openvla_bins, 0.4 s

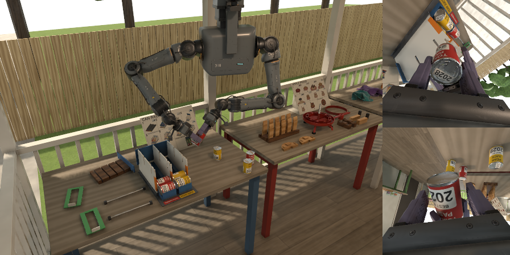R 34 66 1650, 77 55 30, -27 -14 95, 74. L 59 37 1653, -57 82 -5, -21 -20 -96, 53. Base. Camera 1872, -4 -89 -44

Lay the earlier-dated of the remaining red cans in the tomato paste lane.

131 130 130 127 128 128 122 128 128 128 128 128 128 115 128 128 128
